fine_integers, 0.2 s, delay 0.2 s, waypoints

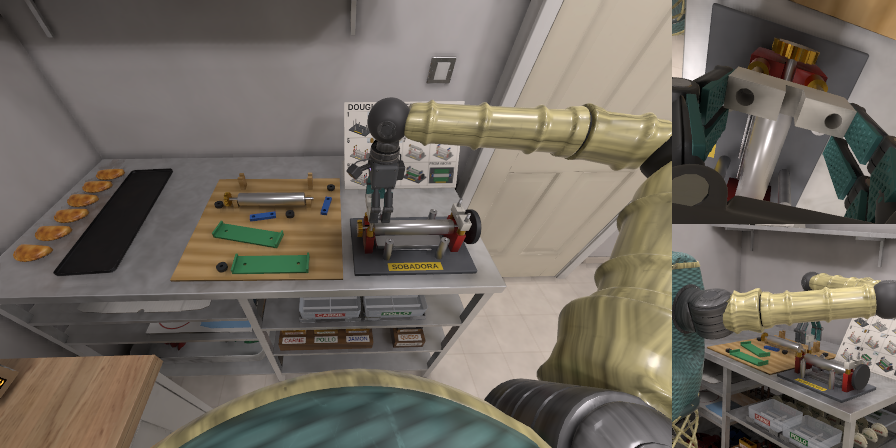R 597 -303 1023, 0 -1 -100, 95 -30 1, 83. Base. Head -19 45. Camera 127 -27 1498, 66 -23 -71, -32 -95 0
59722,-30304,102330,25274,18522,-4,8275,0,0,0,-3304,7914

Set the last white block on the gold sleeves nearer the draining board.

59721,-30323,101291,25242,18680,-86,7421,3,1,1,-3217,7898
